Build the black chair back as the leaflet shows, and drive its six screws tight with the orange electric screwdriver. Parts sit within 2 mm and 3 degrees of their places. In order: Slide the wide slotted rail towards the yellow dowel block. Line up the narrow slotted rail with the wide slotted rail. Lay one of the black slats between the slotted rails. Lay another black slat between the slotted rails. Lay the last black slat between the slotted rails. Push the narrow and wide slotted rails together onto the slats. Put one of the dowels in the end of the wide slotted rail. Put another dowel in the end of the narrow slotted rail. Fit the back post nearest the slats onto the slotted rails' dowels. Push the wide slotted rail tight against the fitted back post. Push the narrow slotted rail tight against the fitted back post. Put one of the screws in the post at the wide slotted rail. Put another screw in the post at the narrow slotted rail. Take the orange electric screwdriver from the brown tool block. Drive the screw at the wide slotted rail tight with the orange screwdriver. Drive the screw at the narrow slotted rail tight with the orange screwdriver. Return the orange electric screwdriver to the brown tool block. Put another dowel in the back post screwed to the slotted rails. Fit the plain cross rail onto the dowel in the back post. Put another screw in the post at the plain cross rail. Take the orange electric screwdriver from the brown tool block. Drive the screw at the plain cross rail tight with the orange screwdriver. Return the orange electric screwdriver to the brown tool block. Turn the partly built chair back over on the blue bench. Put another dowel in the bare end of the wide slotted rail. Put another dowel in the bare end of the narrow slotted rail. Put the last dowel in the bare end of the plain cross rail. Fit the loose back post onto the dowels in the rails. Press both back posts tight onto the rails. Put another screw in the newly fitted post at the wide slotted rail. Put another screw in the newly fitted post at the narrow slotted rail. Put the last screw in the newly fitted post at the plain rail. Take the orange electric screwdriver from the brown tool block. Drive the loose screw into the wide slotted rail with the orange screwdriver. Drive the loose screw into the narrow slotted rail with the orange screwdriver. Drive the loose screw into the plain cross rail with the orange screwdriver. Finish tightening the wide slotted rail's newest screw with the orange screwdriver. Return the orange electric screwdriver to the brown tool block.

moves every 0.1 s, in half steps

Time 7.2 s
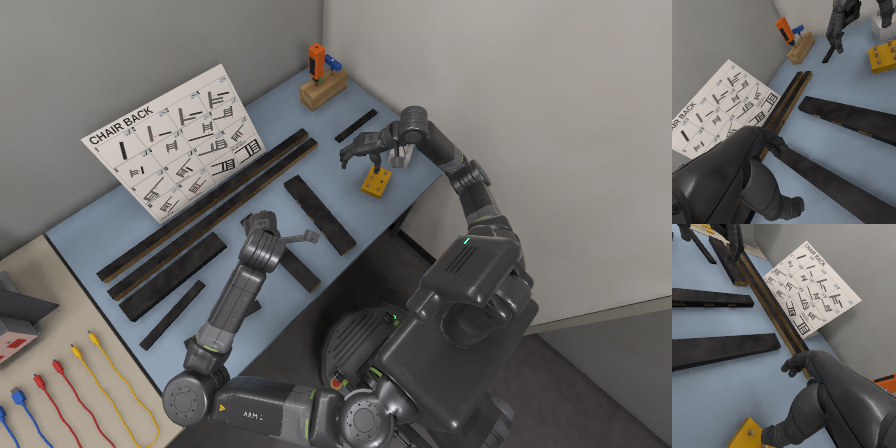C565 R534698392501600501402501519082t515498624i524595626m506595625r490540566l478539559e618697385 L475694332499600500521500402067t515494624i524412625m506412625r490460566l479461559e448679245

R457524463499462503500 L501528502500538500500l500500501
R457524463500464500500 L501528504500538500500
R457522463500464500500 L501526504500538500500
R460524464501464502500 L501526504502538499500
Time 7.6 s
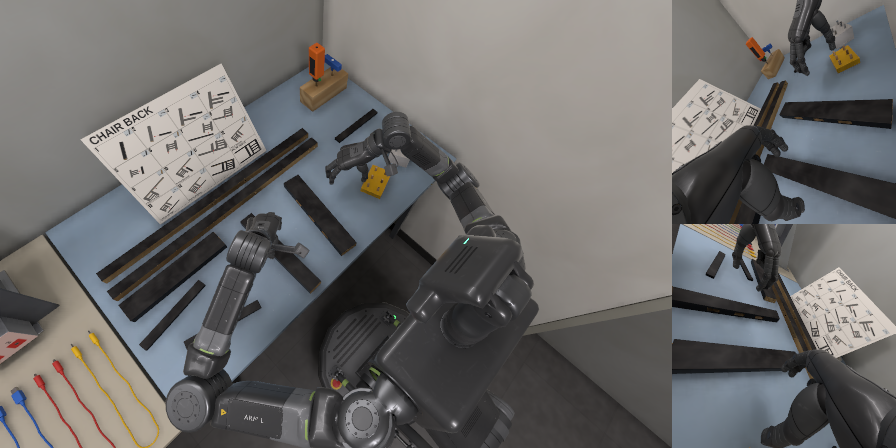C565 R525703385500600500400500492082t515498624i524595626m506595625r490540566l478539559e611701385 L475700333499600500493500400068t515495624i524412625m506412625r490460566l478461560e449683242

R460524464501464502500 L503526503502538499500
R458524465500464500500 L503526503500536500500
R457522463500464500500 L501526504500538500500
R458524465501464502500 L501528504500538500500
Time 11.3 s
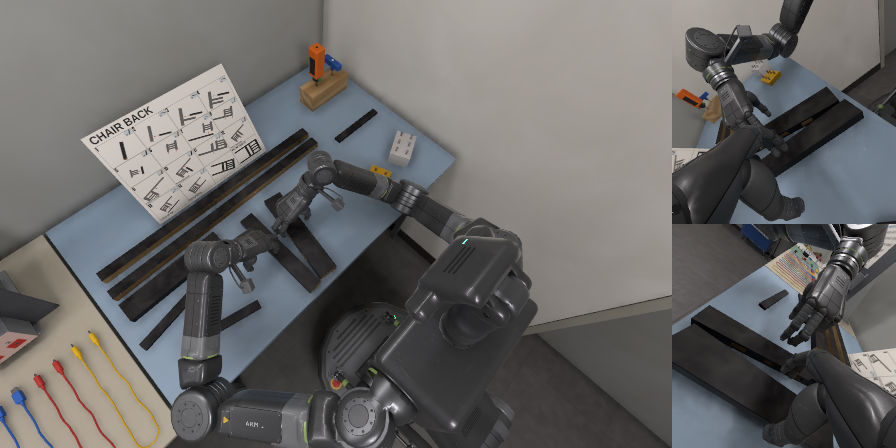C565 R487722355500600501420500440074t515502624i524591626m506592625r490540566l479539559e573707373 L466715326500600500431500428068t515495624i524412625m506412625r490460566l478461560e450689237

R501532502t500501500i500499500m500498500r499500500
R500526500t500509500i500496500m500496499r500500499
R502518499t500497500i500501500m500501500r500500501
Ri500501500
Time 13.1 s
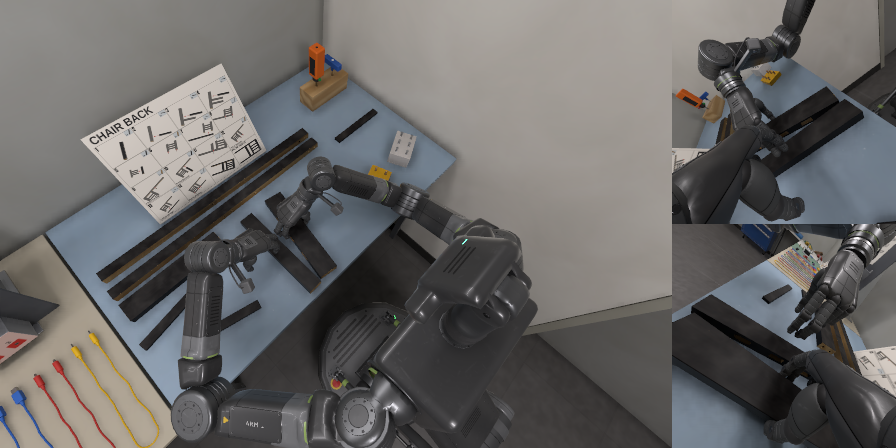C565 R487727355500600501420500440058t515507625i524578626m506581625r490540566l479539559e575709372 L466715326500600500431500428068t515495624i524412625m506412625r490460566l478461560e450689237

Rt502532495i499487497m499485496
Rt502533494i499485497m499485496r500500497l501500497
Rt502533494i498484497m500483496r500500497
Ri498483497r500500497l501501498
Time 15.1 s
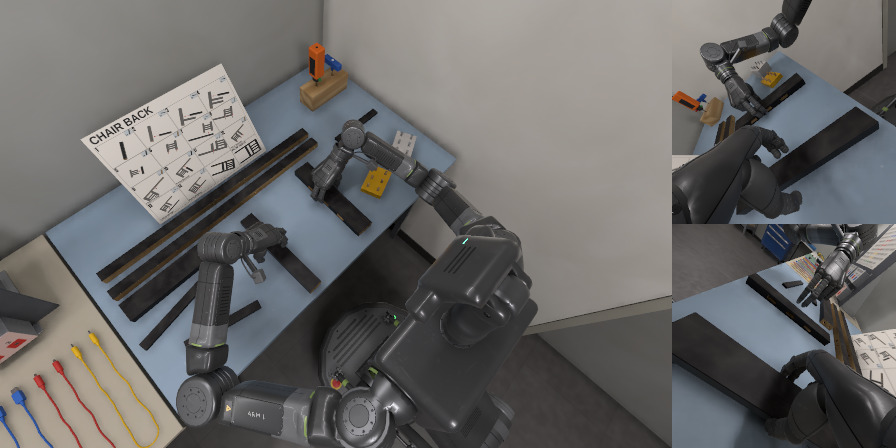C565 R513727389500600500428500430053t515510624i524576625m507578625r490542556l478542551e594705382 L473716333500600500431500428059t515489624i524415625m506415625r490460565l478461559e451690243

R531498541500494500500 L531500529i500499500
R523496525 L519500514
R510496509
L502498499
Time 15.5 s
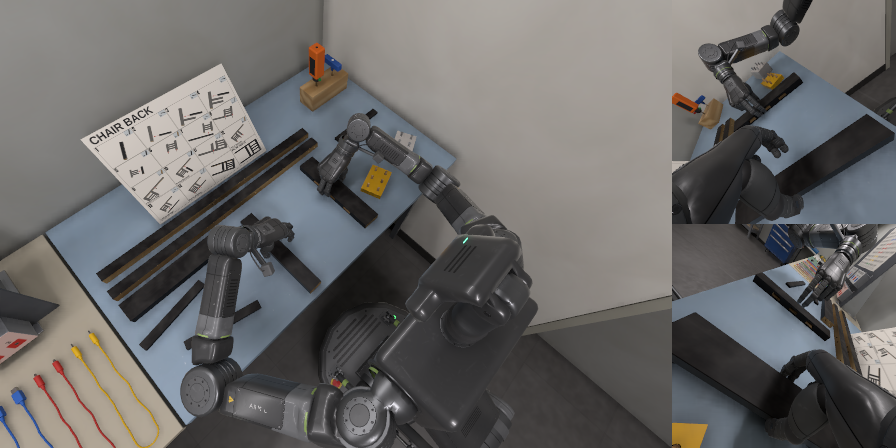C565 R516727394500600500430500429053t515510624i524576625m507578625r490542556l478542551e597703383 L476716336500600500431500428062t515492624i524414625m506414625r490460566l479461560e452691247

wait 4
R499496498
hold
hold
R501496497
hold
Rt502525496i498488498m499487497r500501500 L501500497
Rt501509500i499496500m500496500r500501500 L501514497
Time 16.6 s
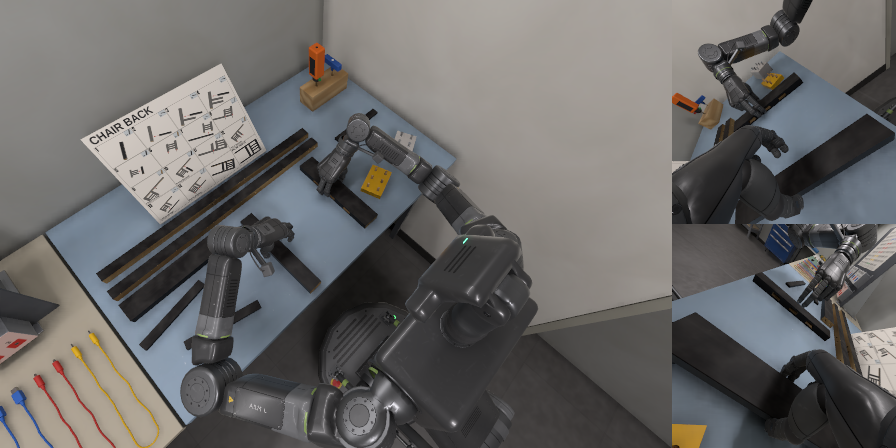C565 R516727394500600500430500429053t515509624i524577625m506578625r490543556l478542551e597703383 L476717336500600500431500428062t515492624i524414625m506414625r490460566l479461560e452691247

Rt500499500i500501500m500501500r500499500 L501530497t500498500i500502500m500502500
Rt500499500r500499500 L501538497t500493500i500503500m500503500r500500499l500500499
Rt500499500i500502500m500502500 L501538497t500498500i500502500m500502500r500499500l501500500
Rt500499500i500502500m500502500 L501530497t500491500i500504500m500504500r500500499l500500499
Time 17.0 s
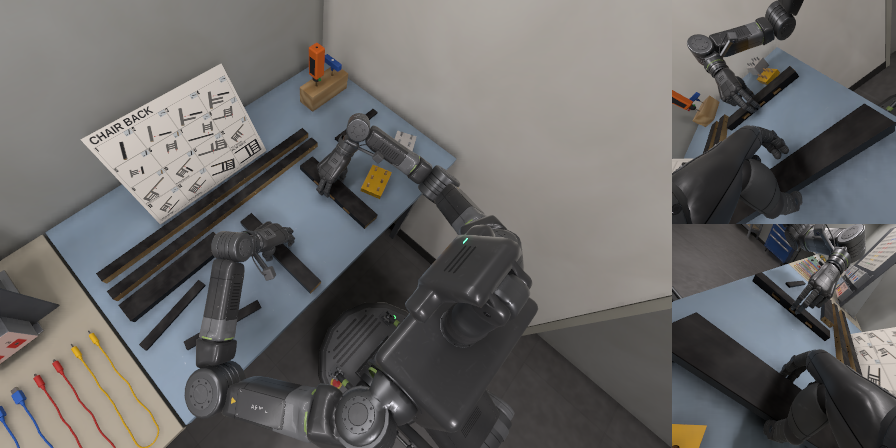C565 R516727394500600500430500429058t515506624i524579626m506580625r490542556l478542551e597703383 L476725336500600500431500428056t515488624i524417625m506417625r490460566l479461559e453694245

Rt500496500i500507500m500506500r500500501l500499501 L499522498t500502500i501500500m501500500r500500501l500500501
Rt500492500i500512500m500511500r500498503l501497503 L500510500i500499500
Rt500494500i500512500m500510500r500499506l500499504 L502502499m500498500
Rt500497500r500499504l501498504
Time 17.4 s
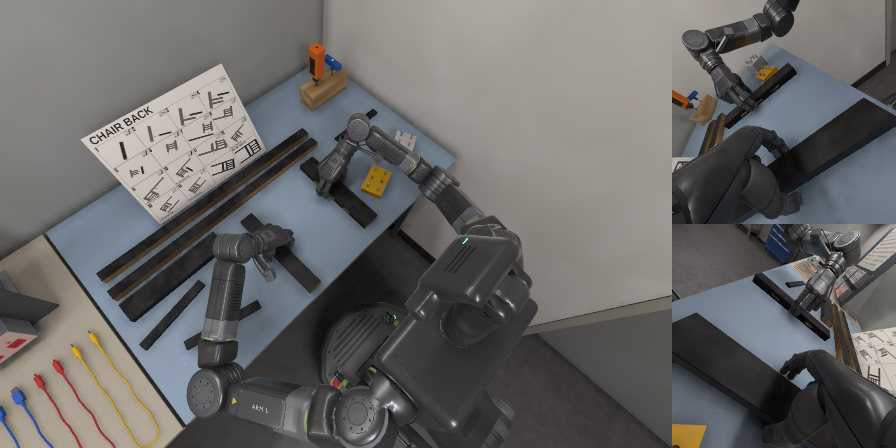C565 R516727394500600500430500429076t515500625i524591626m506591625r490540560l478540554e597703383 L476727336500600500431500428057t515489624i524417625m506417625r490460567l478461560e453696245

Rt500501500r500500503l501499506 Lt500497500i500503500m500503500
Rr500500502l501499504 Lt500495500i500505500m500505500
Rr500500502l500500503 Lt500495500m500505500
Rr500500502 Lt500496500i500505500m500505500
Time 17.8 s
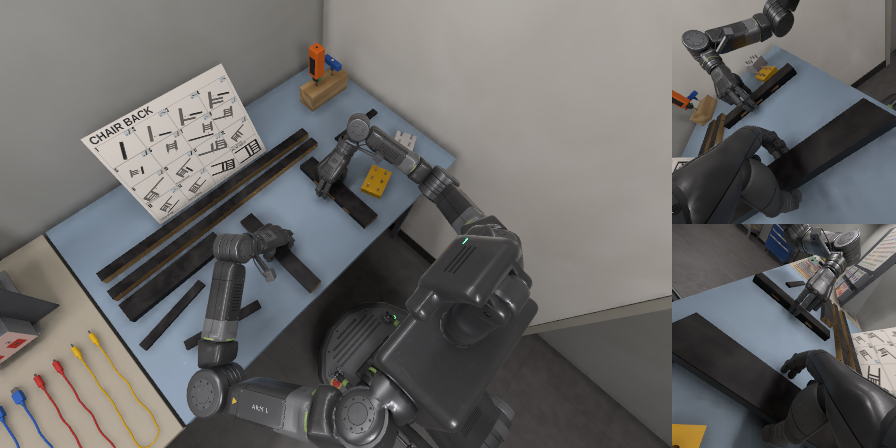C565 R516727394500600500430500429076t515501624i524593626m506592625r490540563l479539559e596703383 L476727336500600500431500428049t515485624i524421625m506421625r490460567l478461560e453696245

Rr500500502l500500501 Lt500496500i500505500m500505500
Rr500500502 Lt500496500i500505500m500505500
Rr500500502 Lt500496500i500505500m500505500
Lt500496500i500505500m500505500
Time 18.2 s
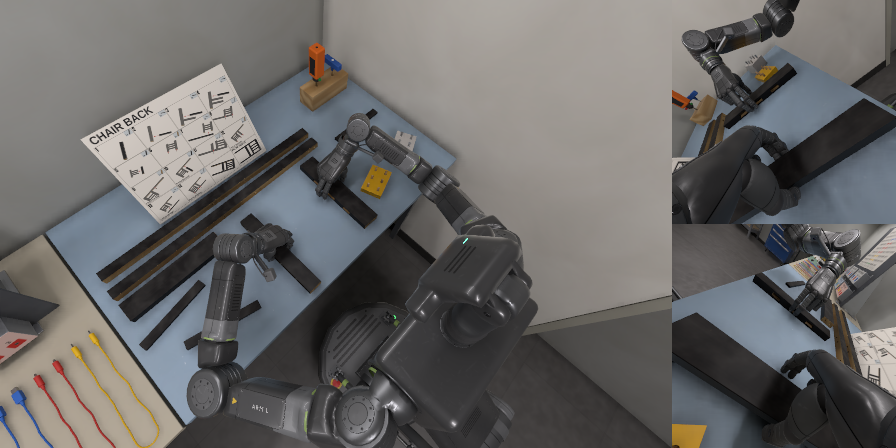C565 R516727394500600500430500429076t515501625i524593626m506592625r490540565l479539559e596703383 L476727336500600500431500428041t515482625i524426626m506426626r490460567l478461560e453696245

Lt500494499i500503499m500502499r500500499l501500499
Lt501483496i499507498m500506497r500500497l501500497
Lt502473493i499511497m499511496
Lt502472492i499513497m499513496r500500497l501500497
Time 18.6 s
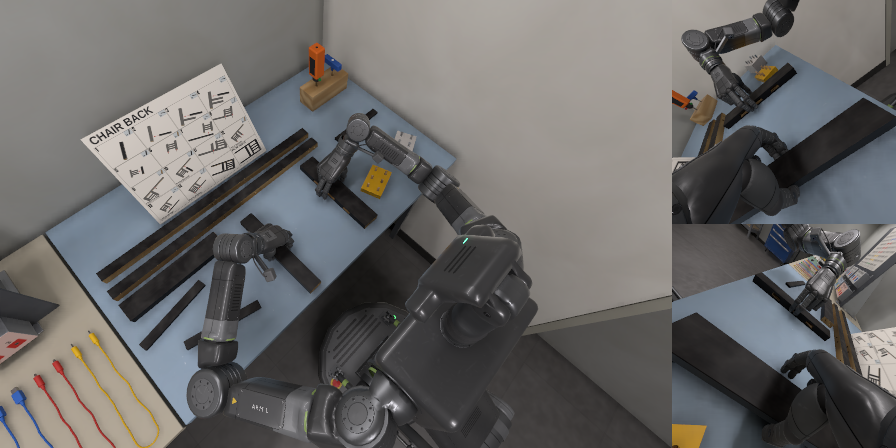C565 R516727394500600500430500429076t515501625i524593626m506592625r490540566l479539559e596703383 L476727336500600500431500428038t515480624i524427625m506427625r490460564l479461558e453696245

Lt502472492i499515497m499514496r500500497l501500497
Lr500500497
Lm500514496r500500497l500500498
Lr500500497l500500498
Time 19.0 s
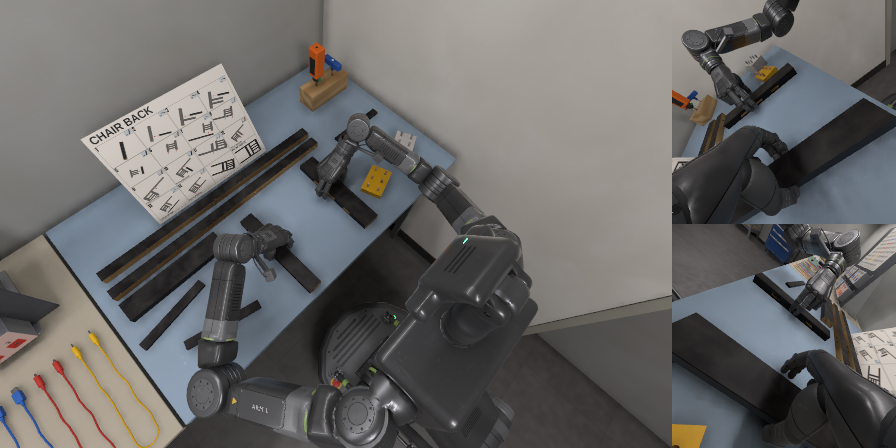C565 R516727394500600500430500429076t515501625i524593626m506592625r490540566l479539559e597703383 L476727336500600500431500428037t515480624i524428625m506428625r490460561l479461555e453696245

hold
R503494497t500497500i500503500m500503500 L498498501r500499497l500499498
R509480490 L488498507500502500500
R517462484m500503500 L475498514
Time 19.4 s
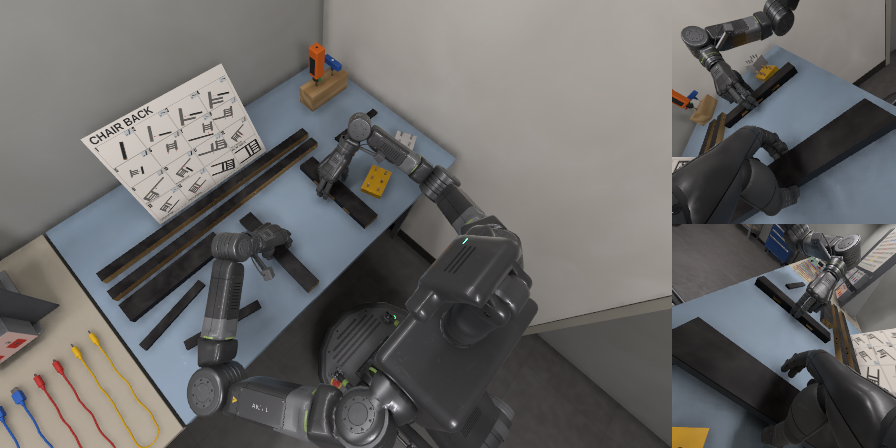C565 R517726393500600500430500429080t515499624i524595626m506594625r490540566l479539559e597703383 L475727336500600500431500428037t515480624i524428625m507427625r491459558l479460552e453696246

R525442477 L472498516500502500500t503472492r499499499l500499499
R529428471 L475498514500502500500
R532422468
R531428468 L496496501i498514497r500499499l500499499
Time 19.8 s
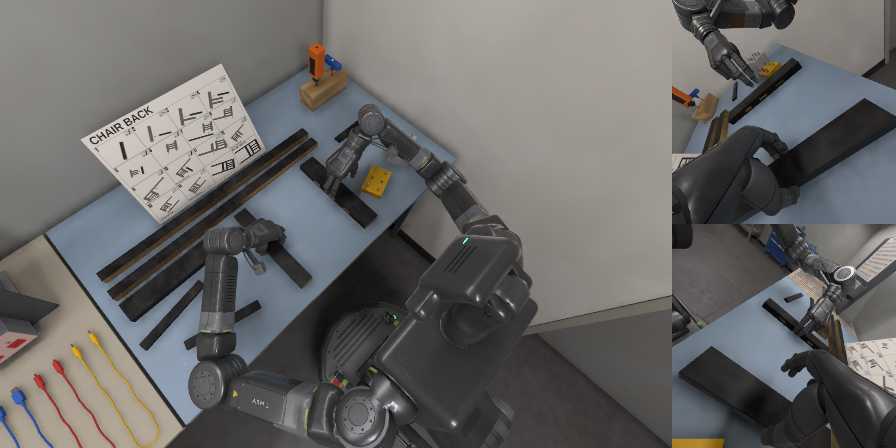C565 R523710387500600501430501429082t515498624i524595626m506595625r490540566l479539559e601700385 L470727340500600500430500429037t515480624i524428625m507428625r490459557l478459552e454695249

R525442475498502501500
R517462484e512482508
R510480492e509484507
L501498497
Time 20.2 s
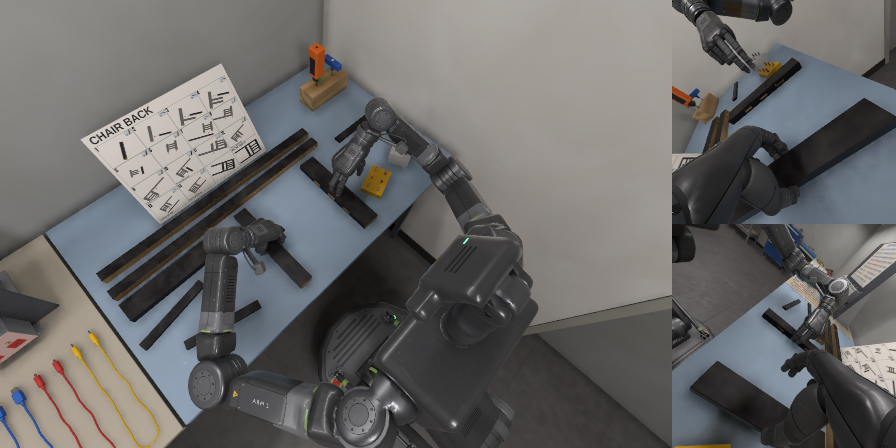C565 R526704384500600500429500430082t515498624i524595626m506595625r490540566l479539559e604696387 L470727340500600500430500429037t515480624i524428625m506428625r490458556l478458551e454695249

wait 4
Lt502485497i499507499m500507498
Lt501500500i500501500m500501500
Lt500501500i500499500m500499500
Lt500501500i500498500m500498500
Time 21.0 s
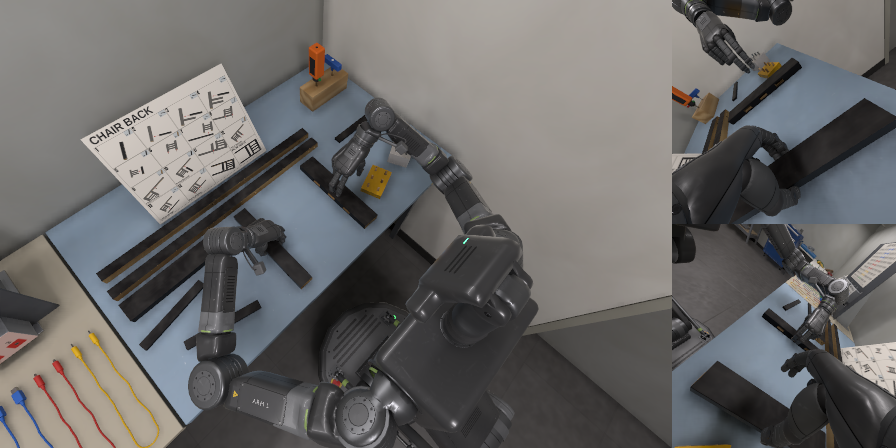C565 R526704384500600500429500430082t515498624i524595626m506595625r490540566l479539559e604696387 L470727340500600500430500429040t515482624i524427626m507427625r490458556l478458551e454695249

Lt500501500i500498500m500497500
Lt500502500i500497500m500497500
Lt500508500i500492500m500491500r500500503l500501503
Lt500512500i500488500m500487500r500501504
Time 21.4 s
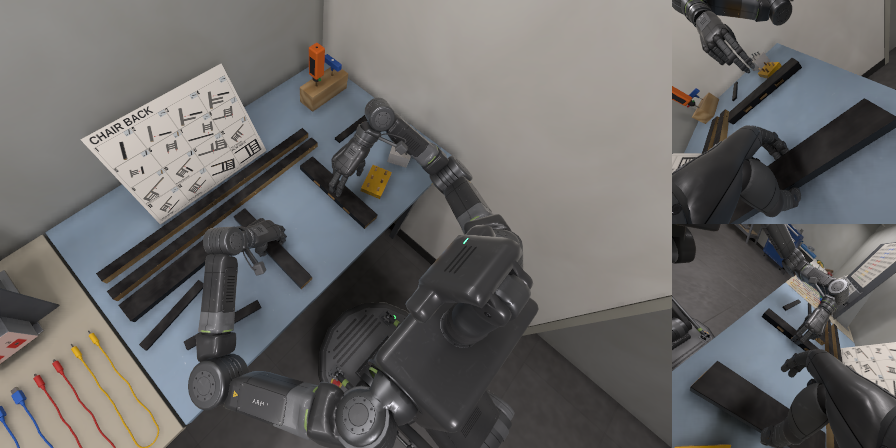C565 R526704384500600500429500430082t515498624i524595626m506595625r490540566l479539559e604696387 L470727339500600500430500429047t515484625i524423626m507422625r490458557l478458551e454695249

Lt500510500m500490500r500503505l501502506
Lr500501506l500501503
Ll500500503
Lr500499503l500500502
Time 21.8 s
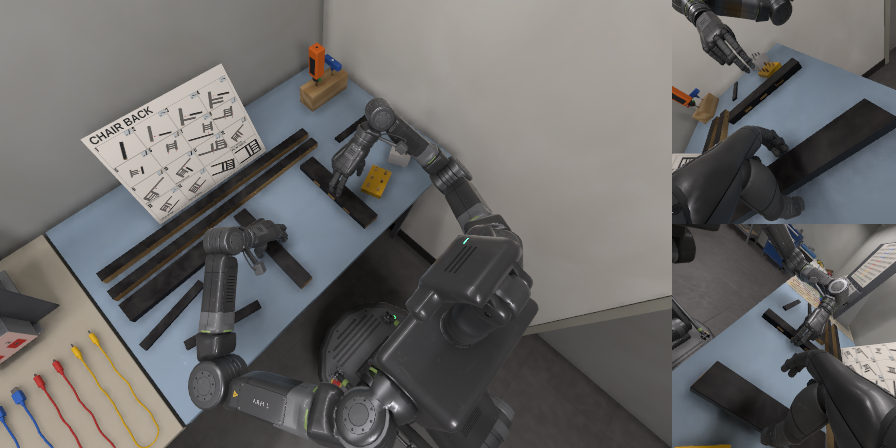C565 R526704384500600500429500430082t515498624i524595626m506595625r490540566l479539559e604696387 L470727340500600500430500429066t515494625i524413626m507413625r490460564l478460556e454695249

Lr500500502
Lt500499500r500500502
Ll500500501
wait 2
L499470498l501501501
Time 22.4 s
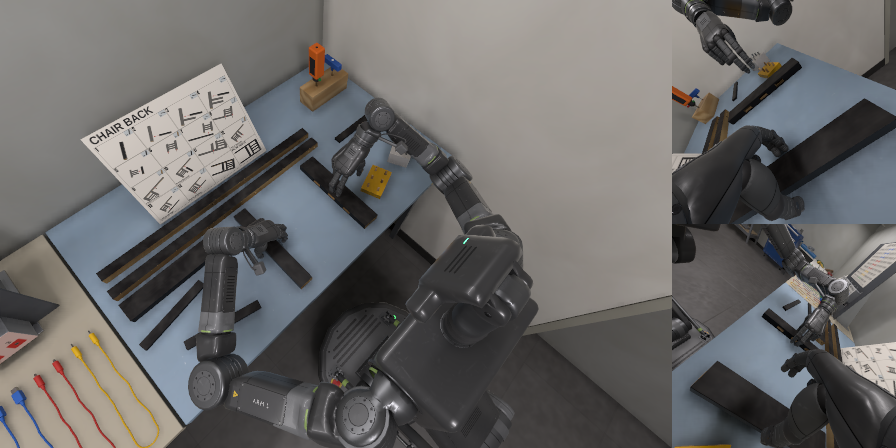C565 R526704384500600500429500430082t515498624i524595626m506595625r490540566l479539559e604696387 L470727339500600500430500429066t515494624i524413626m507413625r490460566l478460559e454695249

L497446493500496500500t500498500i500502500m500503500
L487440473501484502500t500492500i500508500m500508500
L479454452500470500500t500497500i500501500m500501500e481478441
L472470440502462499500t500488499i499505499m500505499r500500498l500500499
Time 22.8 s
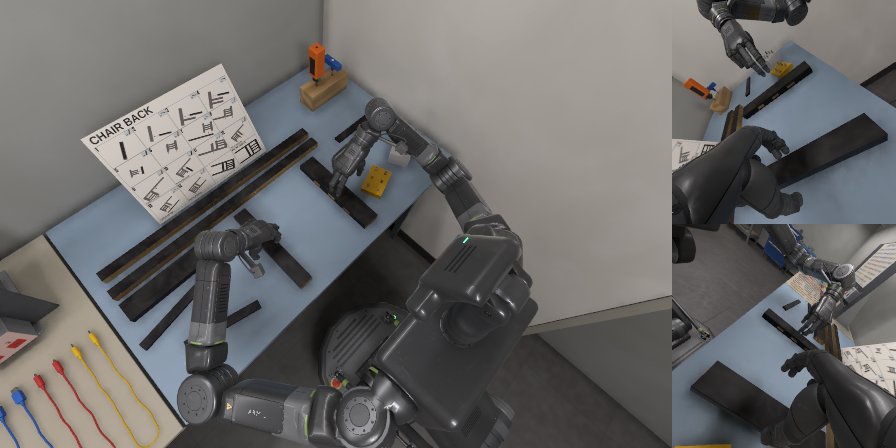C565 R526704384500600500429500430082t515498624i524595626m506595625r490540566l479539559e604696387 L467716333499600500441500419057t515489625i524417626m507417625r490460566l479461559e451690243

L471488438502462499500t500498500i500503500m500504500r500501500l500500501
L471498438500462500500t500496500i500505500r500501500l500500501
L472498440499460498500t500499500i500502500m500501500r500500501l500500501
L473498442499460498500t501486498i499506499m500505499r500499498l500500498
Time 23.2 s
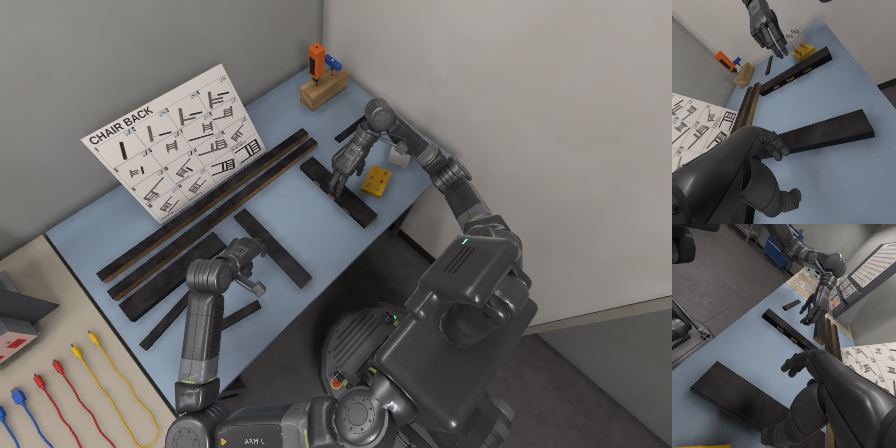C565 R526704384500600500429500430082t515498624i524595626m506595625r490540566l479539559e604696387 L460716321500600501467501406047t515484624i524422625m507421625r490460566l479461560e450689226

L473498442500462500500t500499500i500501500m500501500r500499500l500500499
L472498440500462500500t500493499i500505500m500505500r500500499
L471498438500462500500t499507501i500498501m500499501r500500501
L472498440500462500500i500499500
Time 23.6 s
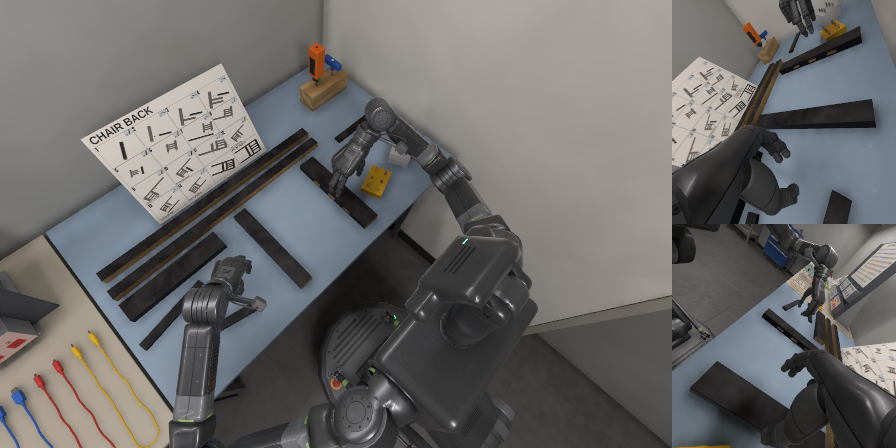C565 R526704384500600500429500430082t515498624i524595626m506595625r490540566l479539559e604696387 L454716308500600501494501400040t515480624i523424626m507424625r490460565l478461559e452686210

L475498441500462500500
L473496442500460500500
L473498442500462500500
L472498440500462500500
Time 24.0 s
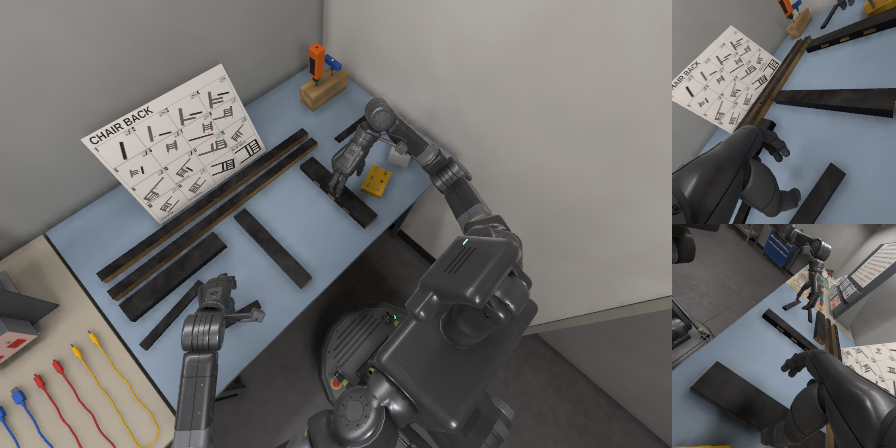C565 R526704384500600500429500430082t515498624i524595626m506595625r490540566l479539559e604696387 L448716296500600501523501403046t515484624i523423625m507423625r490460566l478461559e456680196

L474498439500462500500
L475496441500462500500
L475496448500464500500
L481498458500472500500
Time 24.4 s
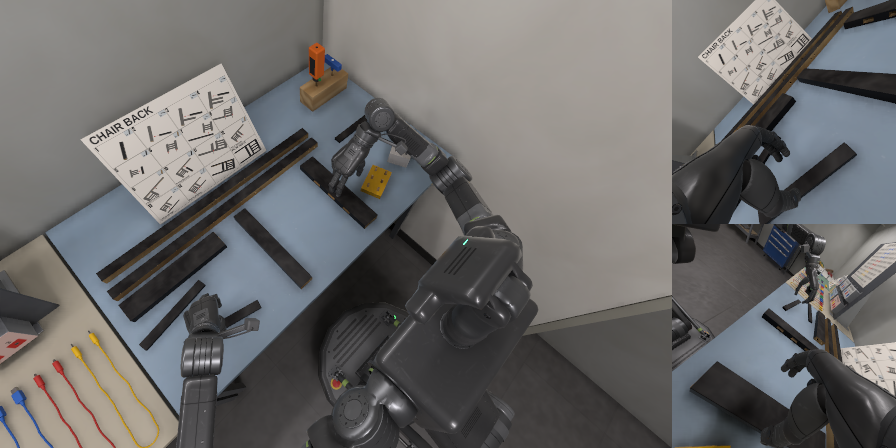C565 R526704384500600500429500430082t515498624i524595626m506595625r490540566l479539559e603696387 L442715286499600501545501411046t515484624i523423625m507423625r490460566l478461559e461672185

L487498473500482500500
L495498487500492500500
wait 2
R502498499
L502500499
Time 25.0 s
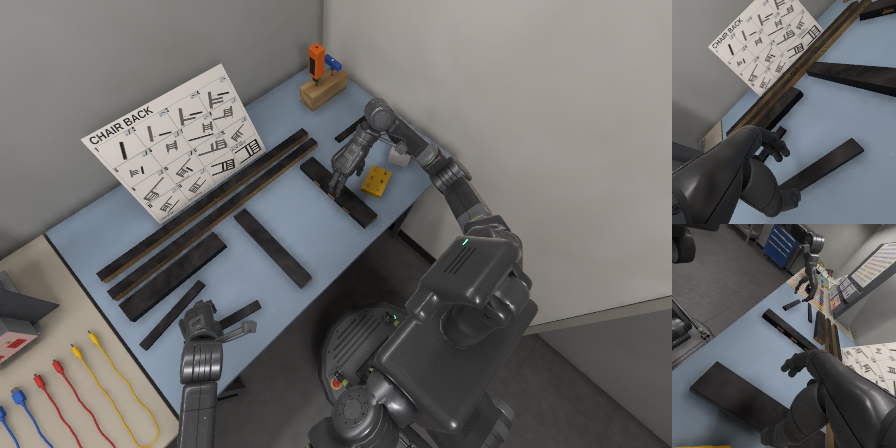C565 R526704384500600500429500430082t515498624i524595626m506595625r490540566l479539559e603696387 L440715282499600501553501415046t515484624i523423625m507423625r490460566l478461559e463669182

L502516499
L504534499
L504546499
L502546499
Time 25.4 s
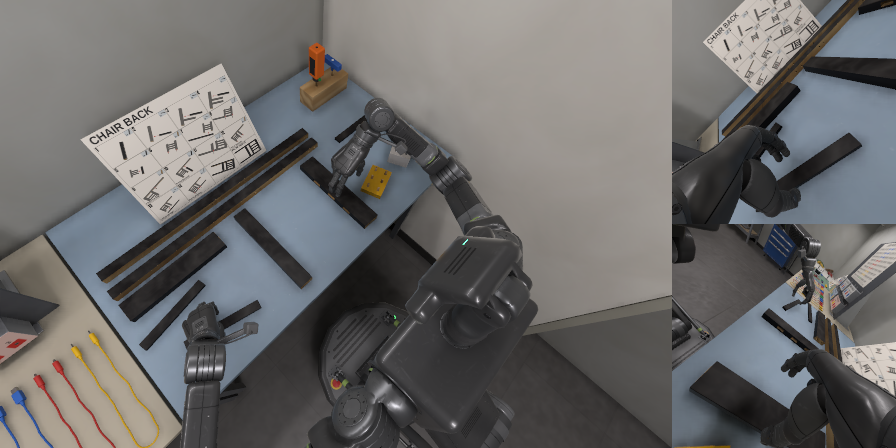C565 R526704384500600500429500430082t515498624i524595626m506595625r490540566l479539559e603696387 L440722282500600501553501415046t515484624i523423625m507423625r490460566l478461559e463670182

L502538499
L503524501
L502510499
L502502499
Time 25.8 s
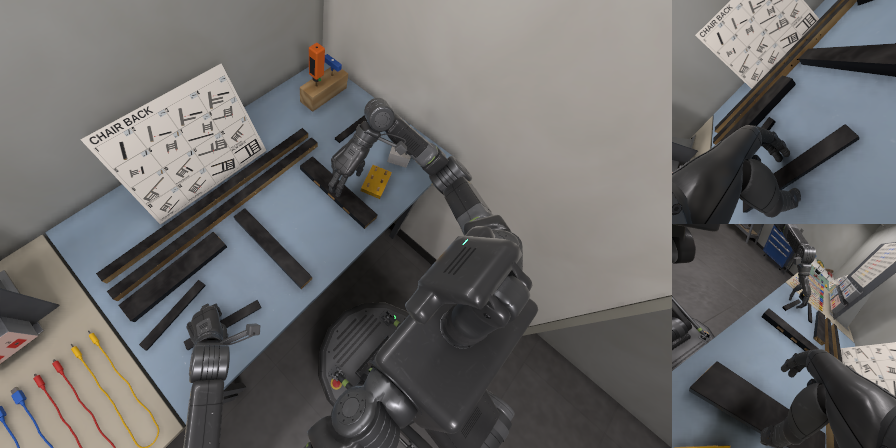C565 R526704384500600500429500430082t515498624i524595626m506595625r490540566l479539559e603696387 L440728282499600501553501415046t515484624i523423625m507423625r490460566l478461559e463672183

L502498499
hold
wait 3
L502500499
hold
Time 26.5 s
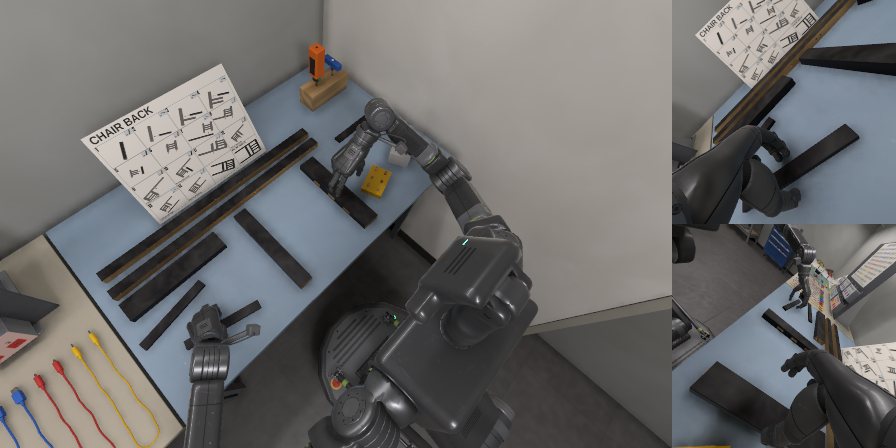C565 R526704384500600500429500430082t515498624i524595626m506595625r490540566l479539559e603696387 L440728282499600501553502415046t515484624i523423625m507423625r490460566l478461559e463672183

L502500499
Lt500494500i500505500m500505500
hold
Lm500505500
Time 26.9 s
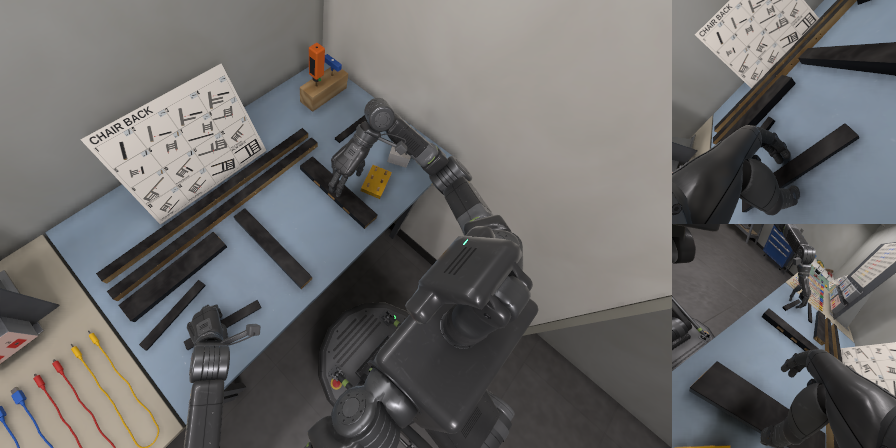C565 R526704384500600500429500430082t515498624i524595626m506595625r490540566l479539559e603696387 L440728282499600501553501415038t515480625i523427625m507427625r490460566l478461559e463672183

Lt500495500i500504500m500505500
Lt500495500i500504500m500505500
Li500504500m500505500
L502500499t500495500i500504500m500505500
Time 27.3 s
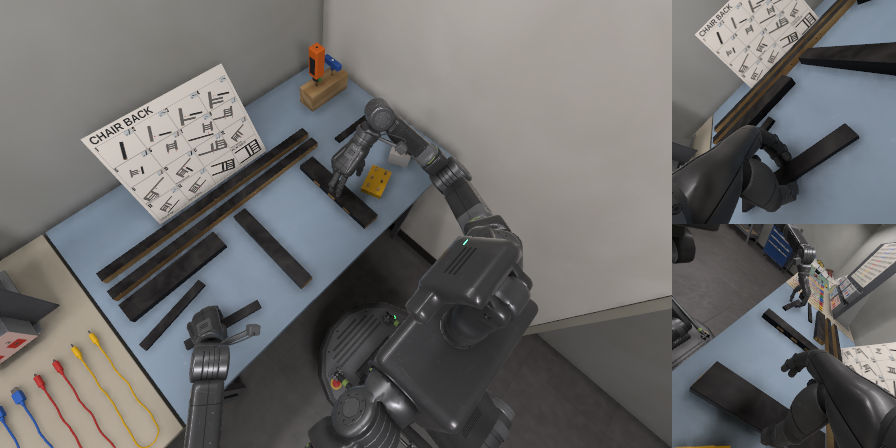C565 R526704384500600500429500430082t515498624i524595626m506595625r490540566l479539559e603696387 L440728282499600501553501415028t515476625i523432625m507433625r490460566l478461559e463672183

Lt500495500i500504500m500505500
Lt500494500i500504500m500505500
Lt500496500i500504500m500501500
Lt500499499i500505500
L502500499t501495499i500501500m500503499
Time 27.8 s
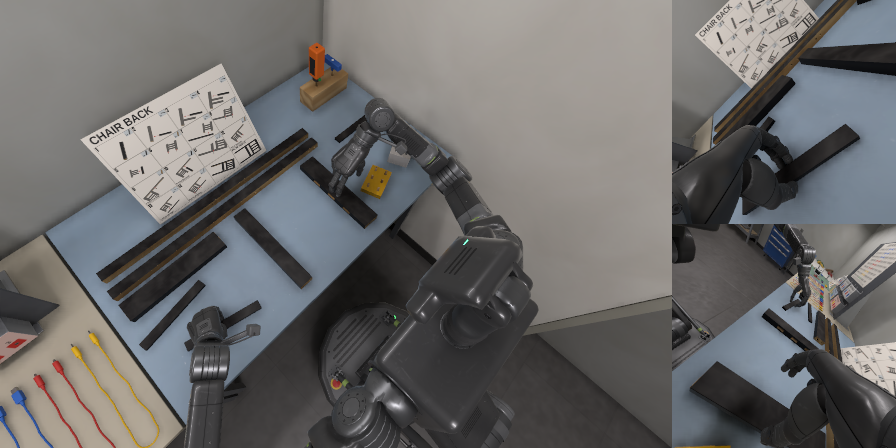C565 R526704384500600500429500430082t515498624i524595626m506595625r490540566l479539559e603696387 L440728282499600501553501415024t515474625i524436626m507435626r490460566l478461559e463672183

Lt501489497i500502499m499506498r500500499l500500499
L502498499t501484496i499504498m499507497r500500497l501500497
Lt501483496i499505498m499507497
Lt501485496i499506498r500500497
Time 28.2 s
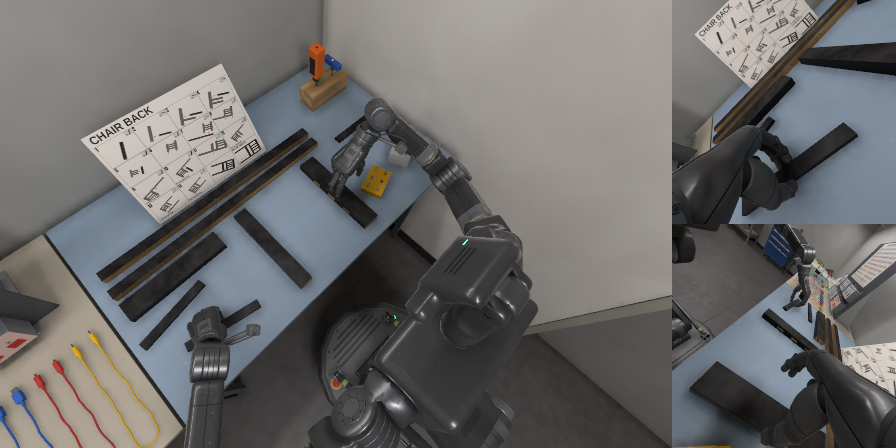C565 R526704384500600500429500430082t515498624i524595626m506595625r490540566l479539559e603696387 L441728282499600501553501415021t515472625i523435625m506436625r490460563l479461556e463672183

Lr500500497l501499498
Lm500508497l501499498
Lr500500497l500500498
L502484499r500500497l500500498
L502458499
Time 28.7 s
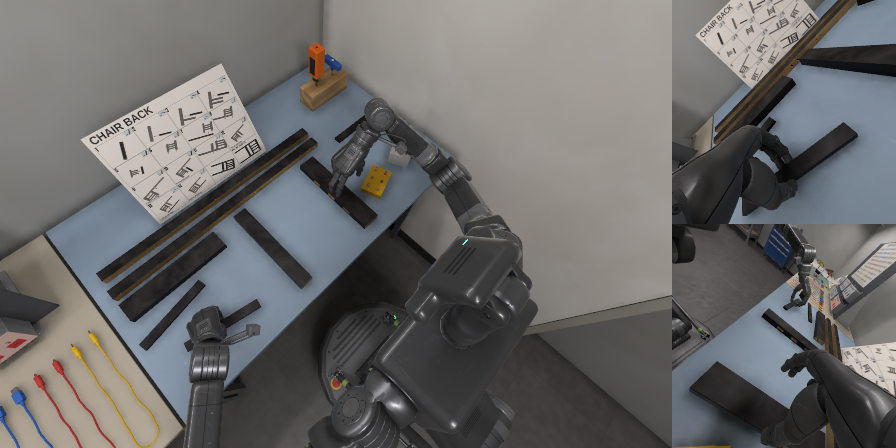C565 R526704384500600500429500430082t515498624i524595626m506595625r490540566l479539559e603696387 L441726282500600501553501415021t515472624i523436625m506436625r491460559l479460553e463672183

L511432511499498496500r500499498l500499498
L525420531497492488500
L543428554496488478500
L556448570493484473500r499499499l500499499
